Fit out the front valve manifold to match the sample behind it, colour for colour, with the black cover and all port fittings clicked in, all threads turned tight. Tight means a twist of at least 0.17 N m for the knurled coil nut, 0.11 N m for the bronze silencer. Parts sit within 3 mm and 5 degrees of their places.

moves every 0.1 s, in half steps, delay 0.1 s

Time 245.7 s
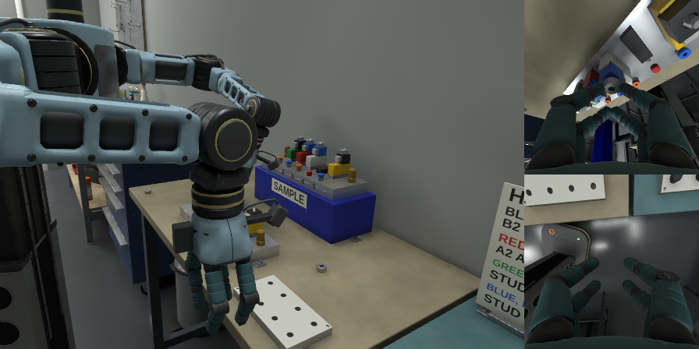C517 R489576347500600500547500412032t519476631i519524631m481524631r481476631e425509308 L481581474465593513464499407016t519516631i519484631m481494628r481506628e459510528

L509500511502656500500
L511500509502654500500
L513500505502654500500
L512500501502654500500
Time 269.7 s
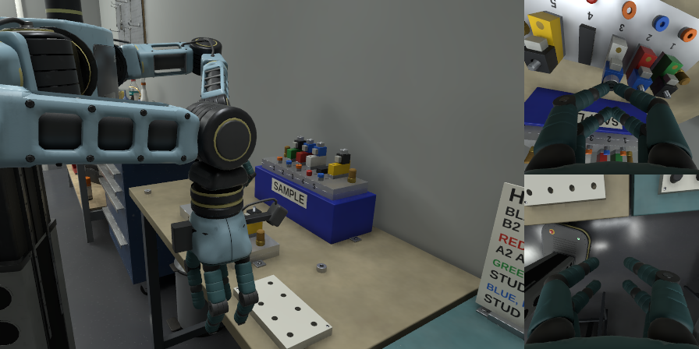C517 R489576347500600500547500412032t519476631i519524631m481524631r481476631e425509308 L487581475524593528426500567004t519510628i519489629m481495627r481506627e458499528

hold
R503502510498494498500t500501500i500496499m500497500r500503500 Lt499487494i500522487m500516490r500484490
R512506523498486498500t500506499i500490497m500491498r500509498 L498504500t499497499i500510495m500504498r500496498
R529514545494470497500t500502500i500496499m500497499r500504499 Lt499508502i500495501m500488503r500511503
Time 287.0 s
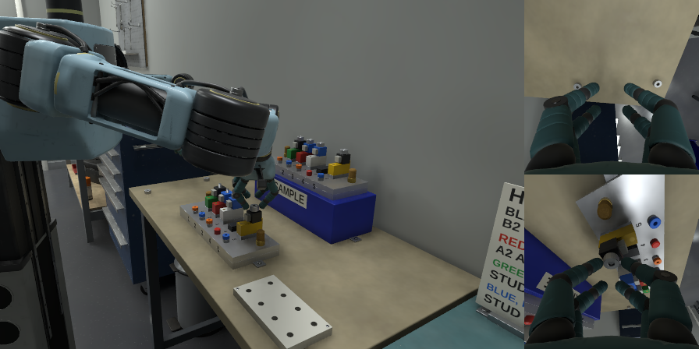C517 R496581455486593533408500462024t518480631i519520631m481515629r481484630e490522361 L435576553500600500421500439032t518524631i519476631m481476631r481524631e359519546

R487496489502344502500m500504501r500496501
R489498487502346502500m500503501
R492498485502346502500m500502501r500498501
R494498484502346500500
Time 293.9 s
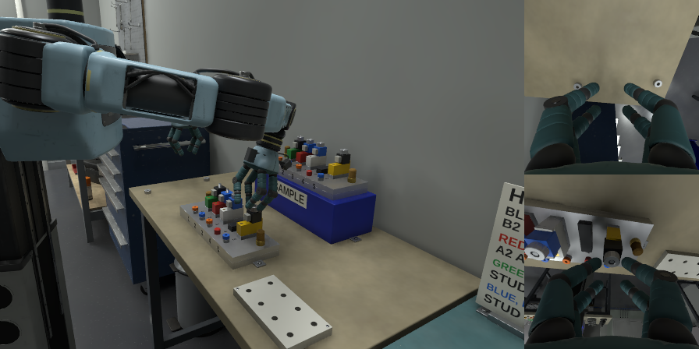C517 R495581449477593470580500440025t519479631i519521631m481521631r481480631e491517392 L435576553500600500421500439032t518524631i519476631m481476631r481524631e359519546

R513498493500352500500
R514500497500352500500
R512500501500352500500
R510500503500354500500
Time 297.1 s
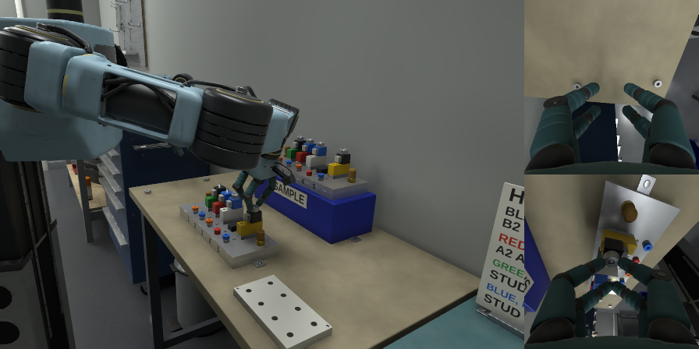C517 R495581455478593530419500441015t518484630i519516631m481507628r481494627e491523364 L435576553500600500421500439032t518524631i519476631m481476631r481524631e359519546

R512500501502648500500e492492461
R512500499502648500500e496494480
R512500497502646500500
R511500493502646500500
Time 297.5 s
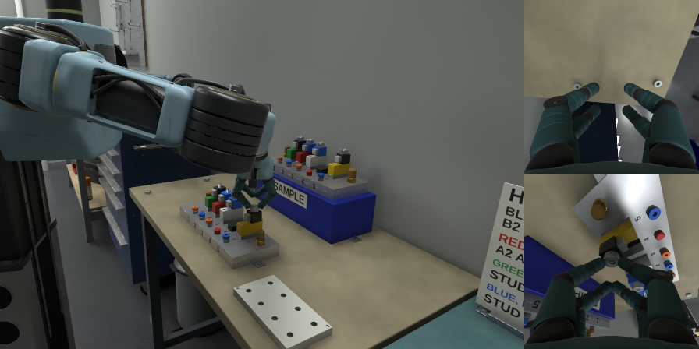C517 R498581455508593536403500523015t518484630i519516631m481507628r481494627e490522359 L435576553500600500421500439032t518524631i519476631m481476631r481524631e359518546

R509500491502640500500t500507498i500488496m500496499r500504499
R505498491502606498500t500502500i500496499m500499500r500501500
R502498496502558498500t500499500i500501500m500501500r500499500
R500500500500484498500t500497500i500503500m500503500r500497500
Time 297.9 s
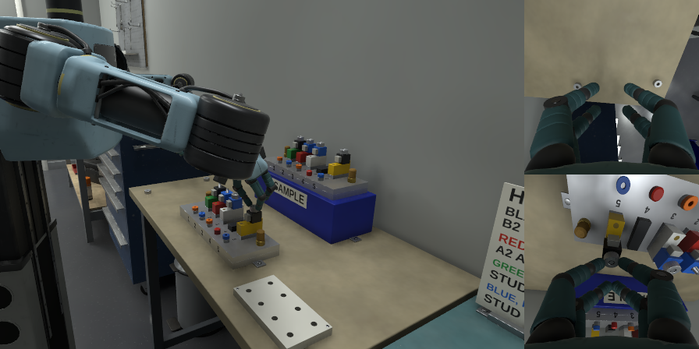C517 R500581454528593525434500575016t518484631i519516631m481507628r481493628e490525363 L435576553500600500421500439032t518524631i519476631m481476631r481524631e359518546

R494502503500422500500t500497500i500504500m500504500r500496500e499480472
R490500503500382500500m500503500r500497500
R486498503502366500500
R486496501502362500500m500506502r500493502
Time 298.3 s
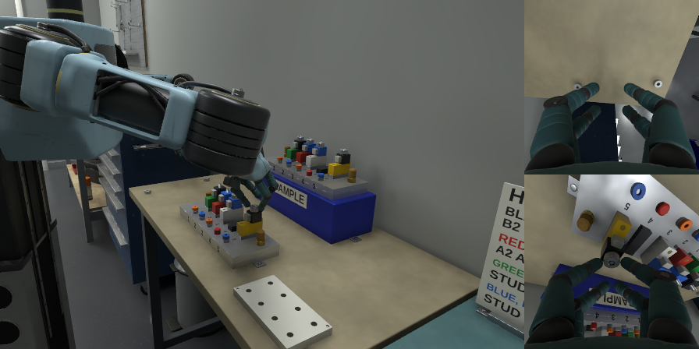C517 R499582455512593534406500533023t518481631i519520631m481511628r481490628e490522360 L435576553500600500421500439032t518524631i519476631m481476631r481524631e359518546

R486496499502360500500m500507502r500492502
R486496497502360500500t501499500m500507502r500492502
R485498495502360502500m500505501
R487498491502360502500m500504501r500497501
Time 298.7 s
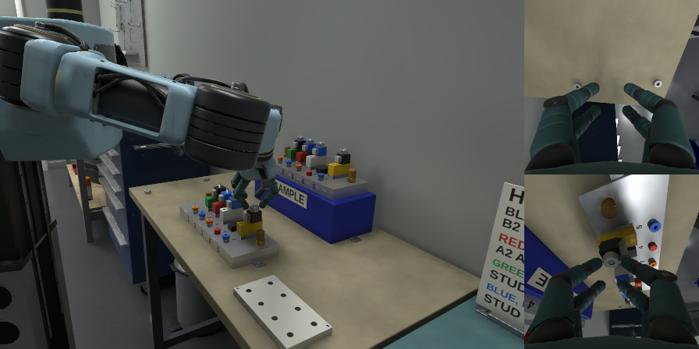C517 R496581455487593534407500464024t518480631i519521631m481517630r481482630e490521361 L435576553500600500421500439032t518524631i519476631m481476631r481524631e359518546

R489498491502368502500r500498501
R491498491502406500500
R495498494502450500500
hold
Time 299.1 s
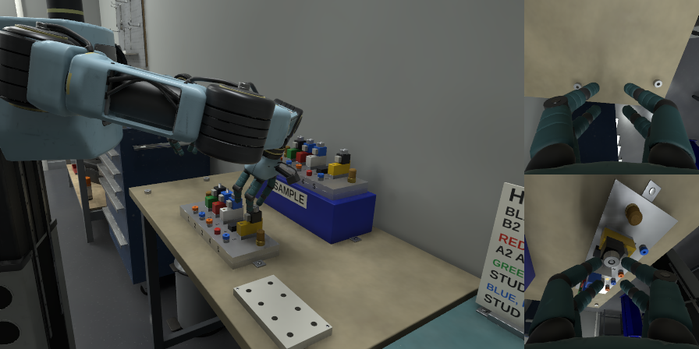C517 R494581453467593518452500412025t519479631i519521631m481520631r481480631e492522370 L435576553500600500421500439032t518524631i519476631m481476631r481524631e359518546

hold
hold
hold
R498500498500504500500t500505500i500495500m500496500r500505500
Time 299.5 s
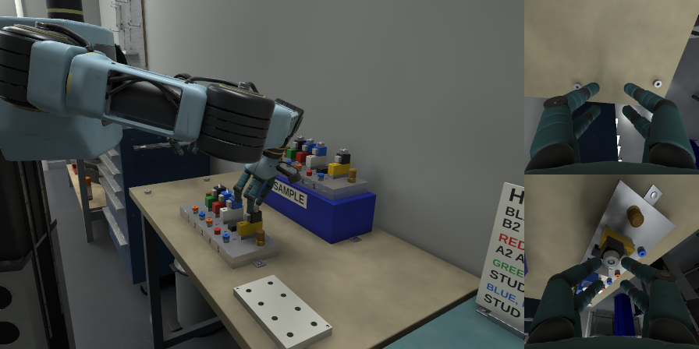C517 R494581453466593517454500411025t519479631i519521631m481520631r481480631e492522371 L435576553500600500421500439032t518524631i519476631m481476631r481524631e359518546

R498500498500508500500
R498500498500512500500t500505500i500495500m500496500r500505500
R500500498500512500500t500499500i500501500m500496500r500504500
R500500498500512500500t500501500i500499500m500499500r500501500
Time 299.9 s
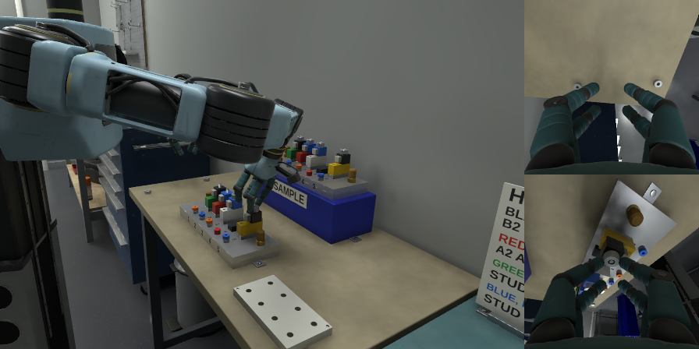C517 R494581454467593519449500414019t519483631i519518631m481516631r481485631e492522370 L435576553500600500421500439032t518524631i519476631m481476631r481524631e359518546

R500502498500518500500t500511496i500483494m500486495r500515494
R500502500500540498500t500521490i500469484m500473485r500528484
R502500502500564498500t500527485i500461475m500466477r500534476
R504500504500580500500t500525486i500463476m500475482r500525482
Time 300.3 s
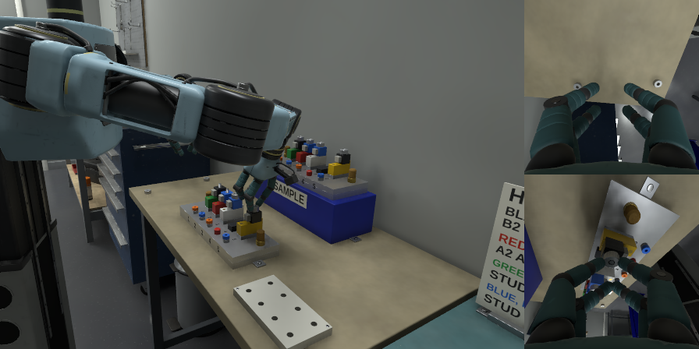C517 R495581454473593525433500426012t518486629i519515631m481506627r481496627e491522367 L435576553500600500421500439032t518524631i519476631m481476631r481524631e359518546

R506502501502588500500t500522489i500464477m500476483r500524483
R506506501502592502500i500471481m500476484
R508506501502588502500t501518491i500472482m500477484r500523484
R506506499502562502500
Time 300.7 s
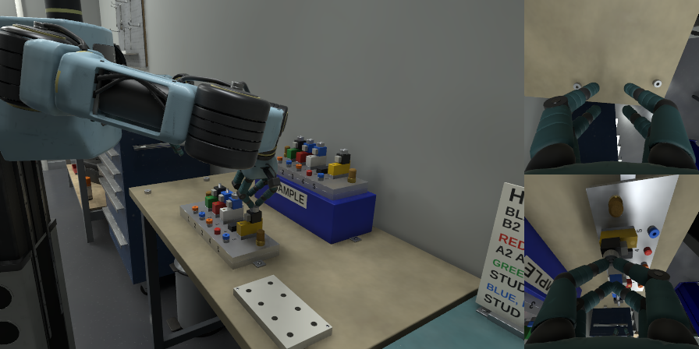C517 R496581455489593535405501468004t518490628i519509628m481506627r481496627e490521361 L435576553500600500421500439032t518524631i519476631m481476631r481524631e359518546

R502506500502534502500t501517492i500473484m500478486r500522486
Ri500474484m500479486r500521486
R500506498t501516492m500479487r500520487
Ri500475485m500480487
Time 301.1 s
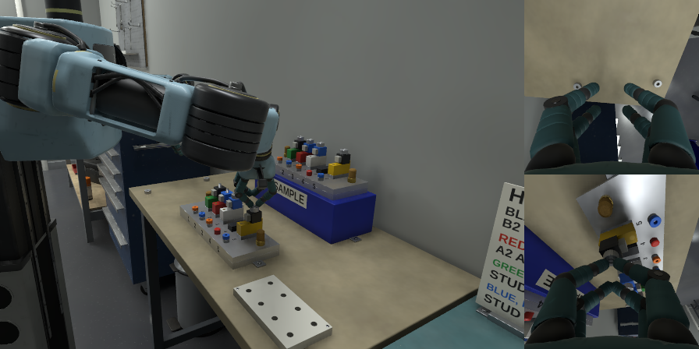C517 R497581455493593537402500482004t517489628i519510628m481506627r481496627e490521359 L435576553500600500421500439032t518524631i519476631m481476631r481524631e359518546

Rt501515493i500476486m500481488r500519488
Rt501513494i500479488m500483490r500516490 L493504495500494502500t500499500i500501500m500501500r500499500
R500504498t501504498i500491495m500495497r500504497 L483510492501484506500e495508494
R500504498500502500500t501493502i500507501m500510503r500488503 L460524482499462512500e485508485
R500502498t501489503i500512503m500516504r500483504 L433540470500438520500e474506476
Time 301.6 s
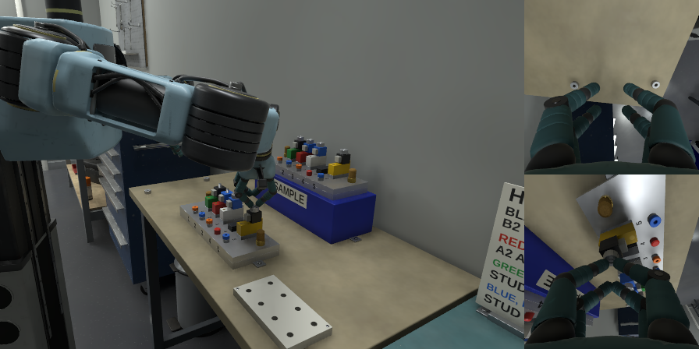C517 R497581455493593537402500482004t517489628i519510628m481507627r481494627e490521359 L434577552498600500424498435030t518523631i519477631m481477631r481523631e359519546

R501500494498500500500t501485503i500516503m500516503r500483503 L405558457501412530500e467502471
R507496487496500498500t501483503i500516503m500511502r500489502e502488500 L386572445508390539500e468484477
R518486474490500499500t501492501i500509501 L380576441512382543500e479468486
R530476455481500496500t500499500i500501500 L386572443518388542500e492456501
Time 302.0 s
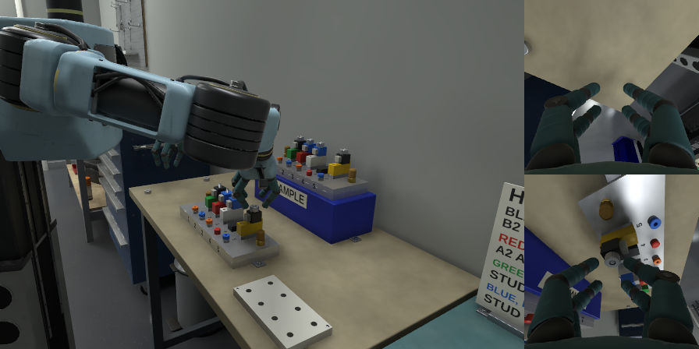C517 R498580454494594535402500483037t519473631i519526631m481523631r481477631e490519359 L415589544479598495476490403030t518523631i519477631m481477631r481523631e353517541

R544472435471500495500t500503500 L407558453518408536500e507456513
R558474418463500494500 L434540466515434527500e516462519
R564480411459500494500 L462524478510460517500e516470519
R560490416461500494500i500499500 Le513484513
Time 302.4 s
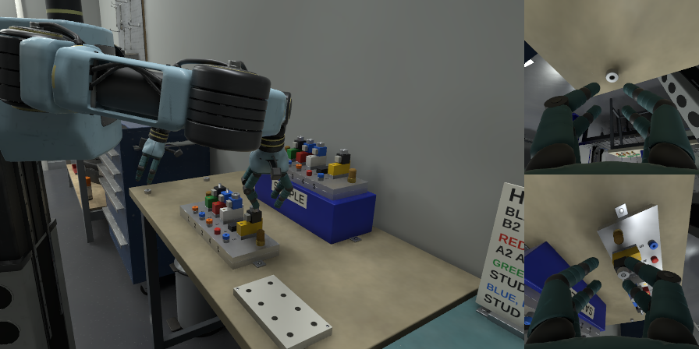C517 R506577443497598520402500483033t519476631i519525631m481524631r481477631e491515358 L403597538465593491519498402030t518523631i519477631m481477631r481523631e353512542

R547496431467500495500 L493504495
R531500449476500496500
R519500468484500498500
L498498498
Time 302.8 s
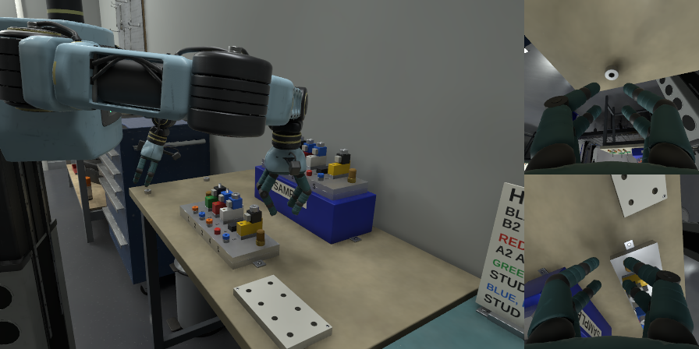C517 R514576432499600502402500482032t519476631i519524631m481524631r481477631e491511358 L402598537464593491524500403030t518523631i519477631m481477631r481523631e355510543

R503500492496500498500
hold
hold
hold
L498506498
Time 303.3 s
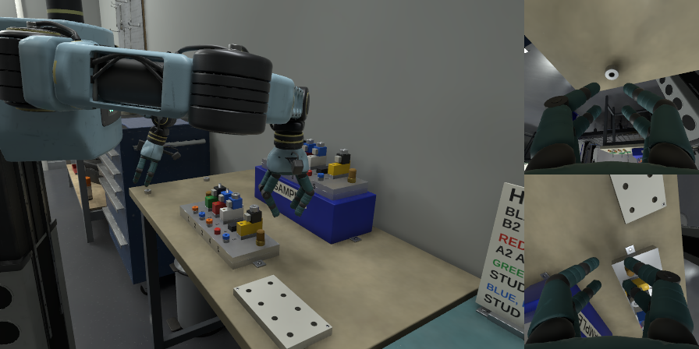C517 R515576431500600500402500482032t519476631i519524631m481524631r481477631e491511359 L402598537464593491524500403030t518523631i519477631m481477631r481523631e355510543

L498516498e517492514
L498528498e528486523
L500534498e537486529
L500532498e535486527
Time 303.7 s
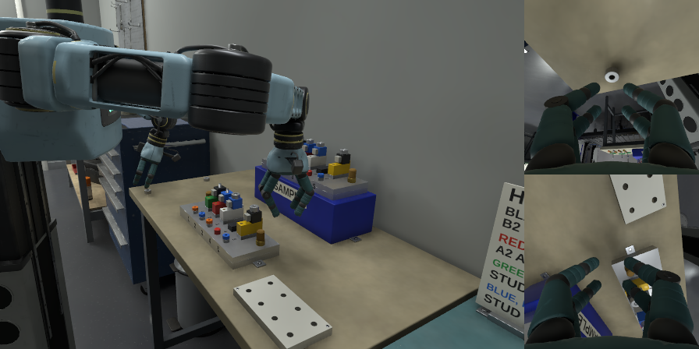C517 R515576431500600500402500483032t519476631i519524631m481524631r481477631e491511359 L401600537463593491524500403030t518523631i519477631m481477631r481523631e357509545

L498524498t500494500i500506500m500505500r500495500e528488521
L498514496e519490514
L498506496t500494500i500506500m500505500r500495500e513494509
Lt500495500i500506500m500505500r500495500e507496505
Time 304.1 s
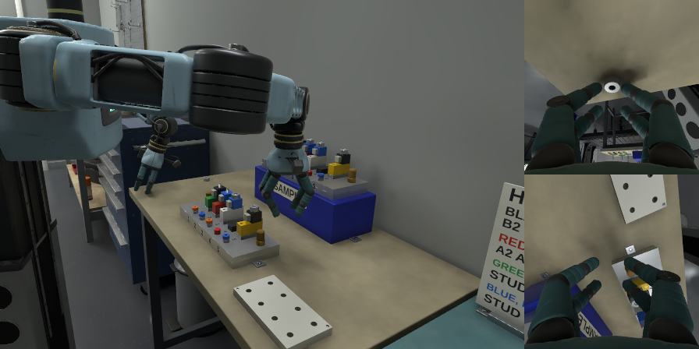C517 R515576431500600500402500482032t519476631i519524631m481524631r481477631e491511359 L401605537463593491524500403022t518519631i519481631m481480631r481520631e362507549

L498500498t500498499i500503499m500501499r500498499
Lt500496498i500508497m500505498r500495498
Lt500493497i500512495m500509496r500491496
L500498498t500492497i500512495m500509497r500491497
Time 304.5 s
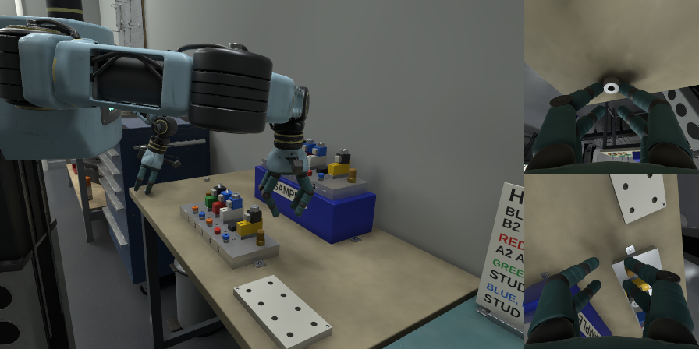C517 R515576431500600500402500483032t519476631i519524631m481524631r481477631e491511359 L401605537464593491524500403017t518516631i519483631m481485630r481514630e363506550

Re500502500 L502494498502498500500i500512496m500507498r500493498e506492503
L512490499504492498500
L528486499508482497500
L560478498513464493500
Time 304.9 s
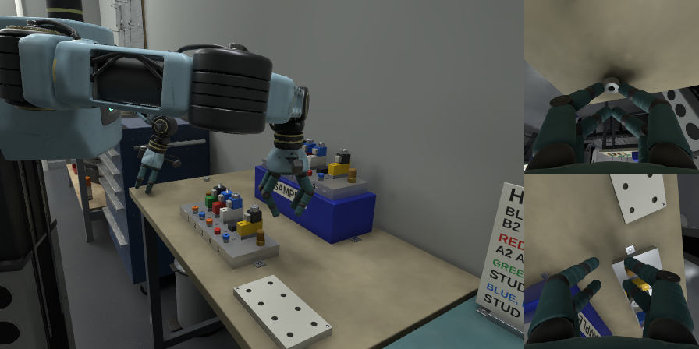C517 R515576431500600500402500482032t519476631i519524631m481524631r481477631e491511359 L403604537464593491527501404016t518516631i519483631m481493628r481507628e364505550

L590468497521444490500
L622458492525422486500
L641450486528406483500e555524527
L648446475526396479500
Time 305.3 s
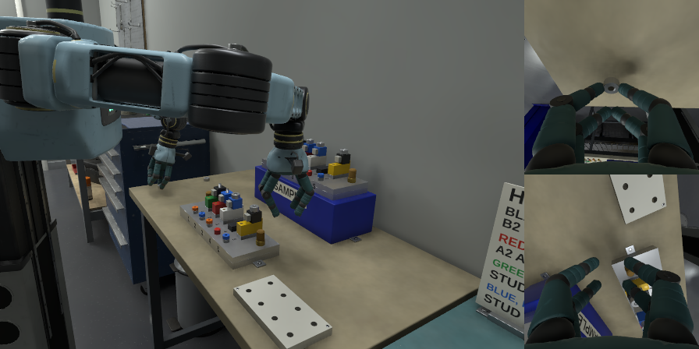C517 R515576431500600500402500483032t519476631i519524631m481524631r481477631e491511359 L419599537473596491558509419016t518516631i519483631m481493628r481507628e370508554

L645444466524392480500
L638442456518390478500
L631440447514390479500
L623440438510388477500
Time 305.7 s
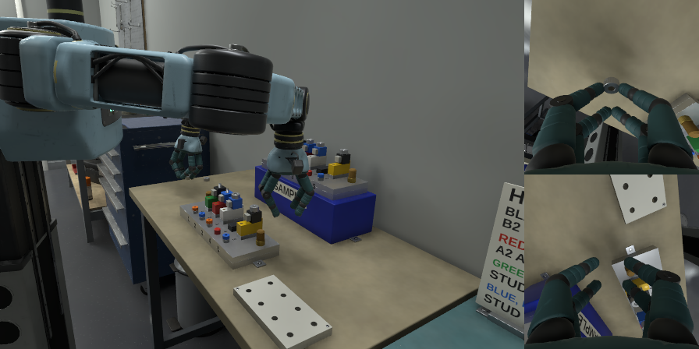C517 R515576431500600500402500482032t519476631i519524631m481524631r481477631e491511359 L444590532489599493595508470016t518516631i519483631m481493628r481507628e383509558

L614440429506388477500
L605444419500388476500
L594450410495390474500
L583462399489390475500e599486500
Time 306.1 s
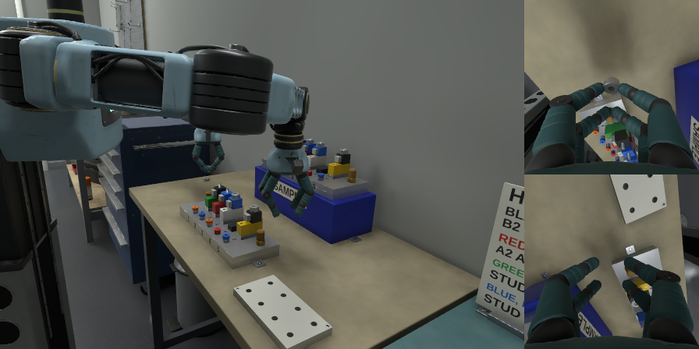C517 R515576431500600500402500482032t519476631i519524631m481524631r481477631e491511359 L462581522504600495597497526016t518516631i519483631m481493628r481507628e394509560

L572474392486390475500e606486494
L561484382479390474500e613488483
L548494375477394474500e618498474
Re500504502 L536502378473404474500e613508465
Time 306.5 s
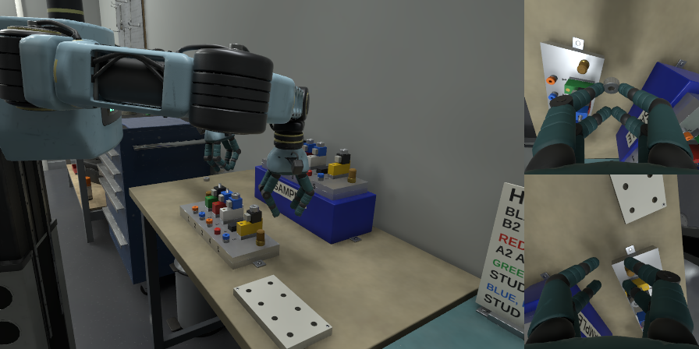C517 R515576431500600500402500483032t519476631i519524631m481524631r481477631e491511359 L476576505521598498560489579016t518516631i519483631m481493628r481507628e412506559

L523510387474418478500e603518460
L512512412478438482500e581520462
L504512437485458487500
L499508466491476493500
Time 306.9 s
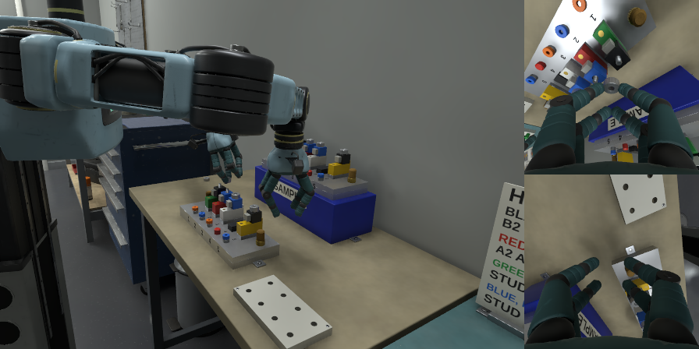C517 R515576431500600500402500482032t519476631i519524631m481524631r481477631e491511359 L482577485535594499510497599016t518516631i519483631m481493628r481507628e432509552

hold
hold
L498500498
hold
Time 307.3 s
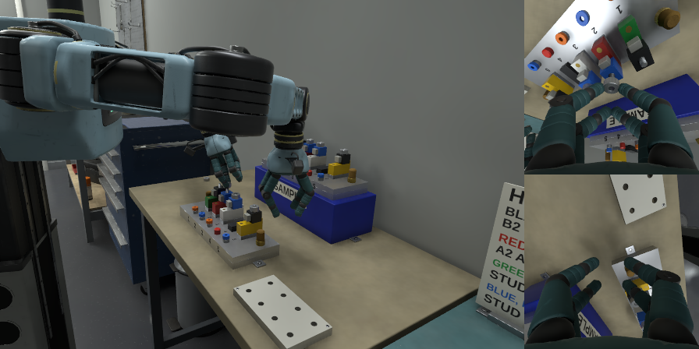C517 R515576431500600500402500482032t519476631i519524631m481524631r481477631e491511358 L482578482537593499503500600016t518516631i519483631m481493628r481507628e434510551

hold
L500502498498516500500
L500502498498530500500
L500502498498528500500
L498502500
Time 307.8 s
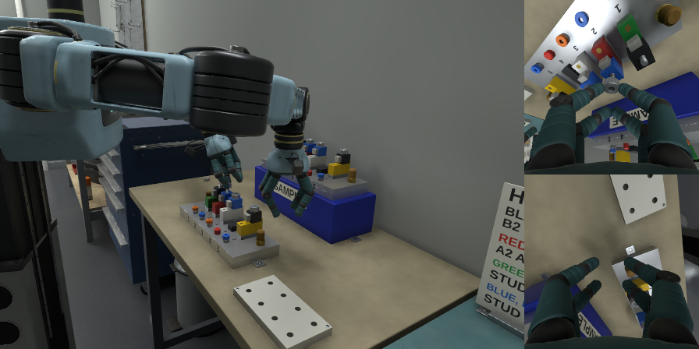C517 R515576431500600500402500483032t519476631i519524631m481524631r481477631e491511358 L482578482537593495513501599016t518516631i519483631m481493628r481507628e432510553

L498506498
L498508498
L498508498
L498506498i500513495
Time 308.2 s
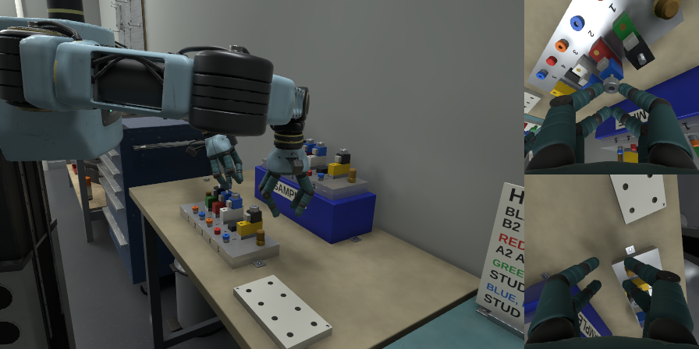C517 R515576431500600500402500483032t519476631i519524631m481524631r481477631e491511358 L482579482536593493517501599016t518516631i519483631m481493628r481507628e431510553

hold
hold
hold
L498504500t500492498i500515495m500503499r500497499
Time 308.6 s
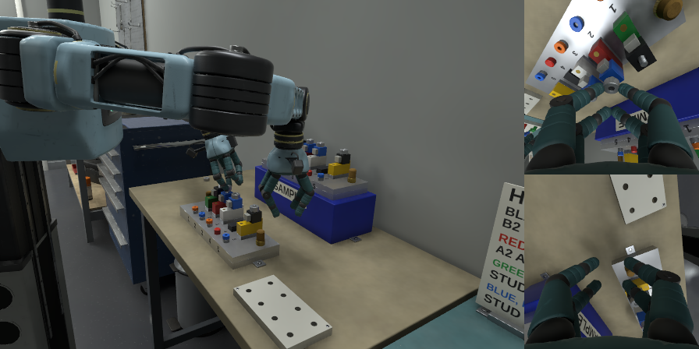C517 R515576431500600500402500482032t519476631i519524631m481524631r481477631e491511358 L482580482536593493517501599016t518516631i519483631m481493628r481507628e431510553

L498510498500510498500t500491497i500516493m500504498r500496498
L497510494500550500500t500490497i500517493
L495506490500598500500m500504498r500496498e471482515
L493502487500634500500i500516494
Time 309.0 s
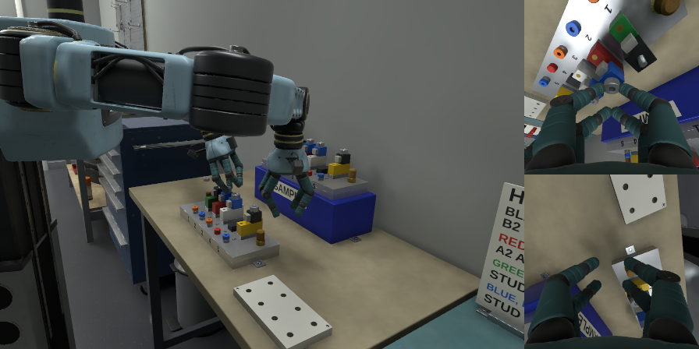C517 R515576431500600500402500482032t519476631i519524631m481524631r481477631e491511358 L482581481533593485540501592016t518516631i519484631m481493627r481506627e429510554

L489502487500648498500
L487500489498652498500
L485500493498654498500
L485500495498654500500
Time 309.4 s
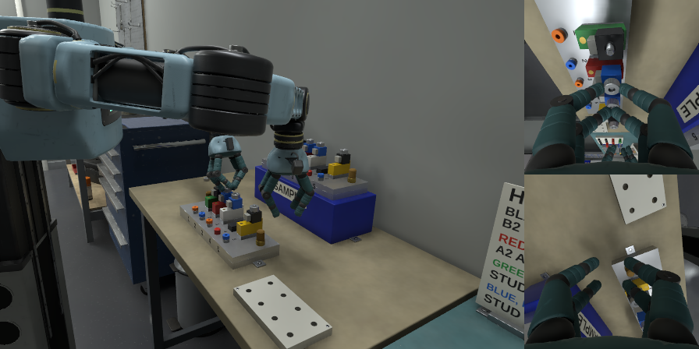C517 R515576431500600500402500483032t519476631i519524631m481524631r481477631e491511359 L480582479510593465596501529016t518516631i519484631m481493627r481506627e428507554

L484500498498654500500e557500470
L484500502498654500500e568502459
L484500504498656500500e572502453
L487500507498656502500e575504444
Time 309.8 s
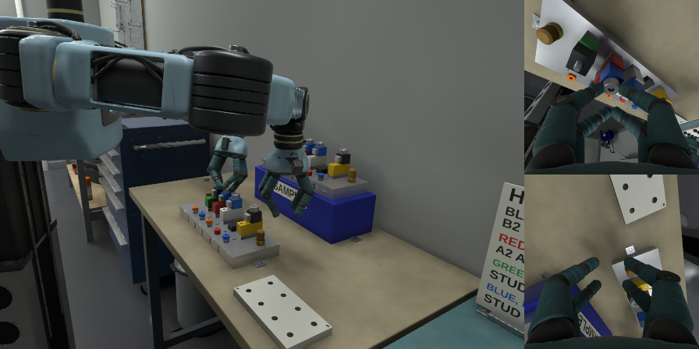C517 R515576431500600500402500482032t519476631i519524631m481524631r481477631e491511359 L476582479479593470582501443016t518516631i519484631m481493627r481506627e438507549

L489500509498656502500e573500441
L491500511500656502500e566496439
L495502513500654500500e561492442
L497500514500654500500
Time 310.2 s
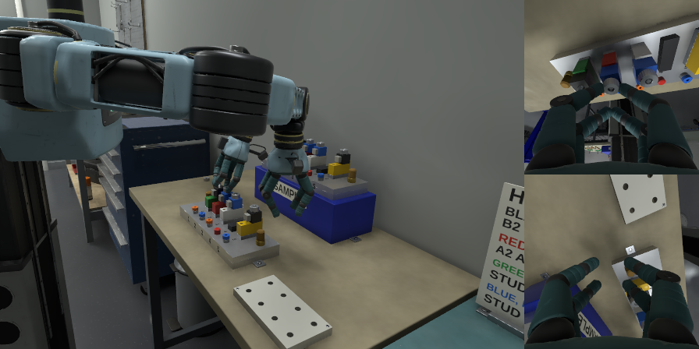C517 R515576431500600500402500482032t519476631i519524631m481524631r481477631e491511359 L475582481464593494518501402016t518515631i519483631m481493627r481506627e447507542

L501500514500656500500
L505500514502656502500
L507500511502656502500
L511500509502654500500e516480476
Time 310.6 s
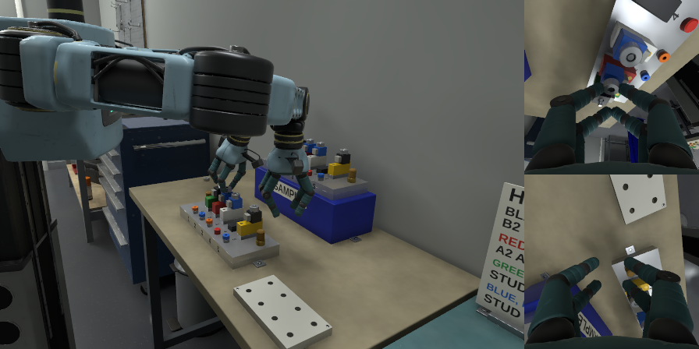C517 R515576431500600500402500482032t519476631i519524631m481524631r481477631e491511359 L476582485475593528426501432016t518515631i519483631m481493627r481506627e455505533

L513502507500654500500e507472487
L514502503500654500500
L514502499502656500500
L514500497502656500500
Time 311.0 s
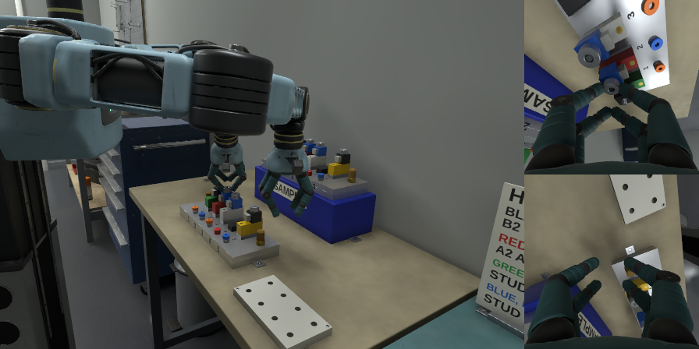C517 R515576431500600500402500482032t519476631i519524631m481524631r481477631e491511359 L479582486506593536401501515016t518516631i519484631m481493627r481506627e455500533

L511500493502648500500t500493497i500512495m500503498r500497498
L507498491502610500500t500497499i500504498m500501499r500499499
L501494494502558500500t500501500i500499500m500499500r500501500
L498494498502480502500t500503500i500497500m500497500r500503500
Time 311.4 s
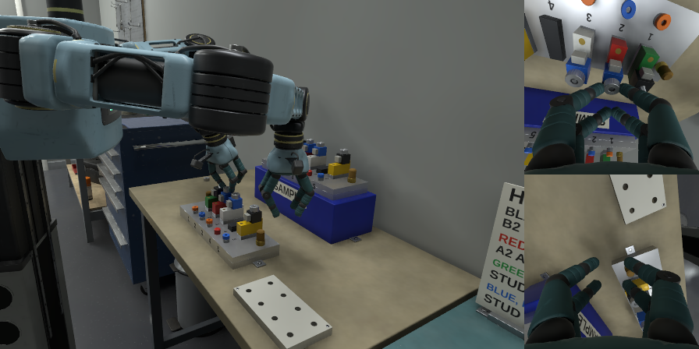C517 R515576431500600500402500483032t519476631i519524631m481524631r481477631e491511359 L481582485528593525431501572017t518517631i519483631m481493627r481507627e451497537

R498498498 L492496503500414502500t500504500i500496500m500496501r500504501
L488498503500370500500
L484498504500352500500i500499500e525526471
L482498502502348500500m500494502r500506502
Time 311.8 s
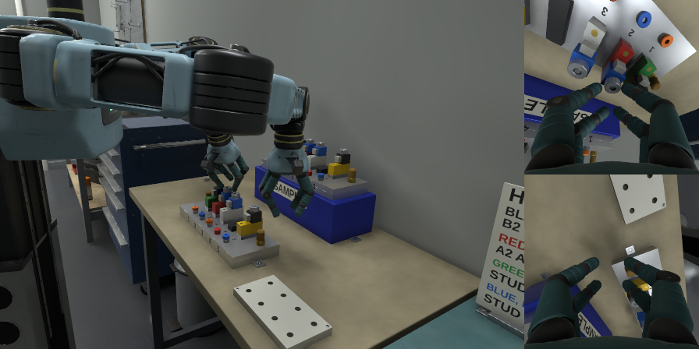C517 R515576431500600500402500482032t519476631i519524631m481524631r481477631e491511358 L480581486508593536403500523025t518521631i519479631m481489628r481511628e455500533

L482498500502348500500m500492502r500508502
L483498496502348500500m500493502r500508502
L485500491500348500500m500495502
L487500489500348500500m500497501r500503501e482522526
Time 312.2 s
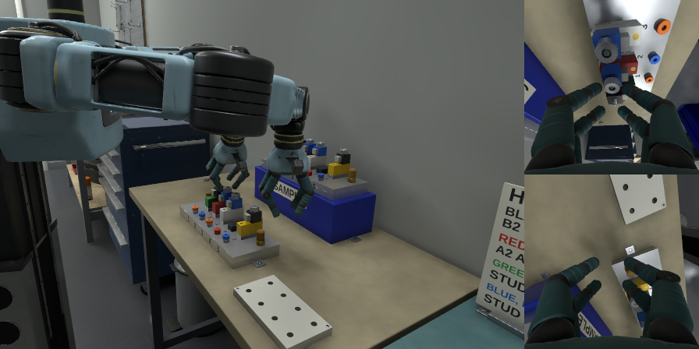C517 R515576431500600500402500483032t519476631i519524631m481524631r481477631e491511358 L477581485480593532415500447025t518521631i519480631m481482630r481518630e456503532

L489500489500348500500m500498501r500502501e475516535
L493498487500346500500e466510542
L497498486500346500500m500499500
L499498486500346500500
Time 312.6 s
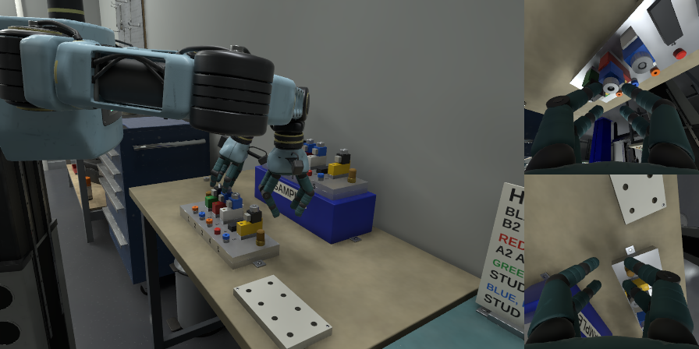C517 R515576431500600500402500483032t519476631i519524631m481524631r481477631e491511358 L475581482463593500499500400025t518521631i519480631m481480631r481520631e450507539

L503500486500348500500
L505500487500348500500
L507498489500348500500e433498551
L509498491498346500500e430492547
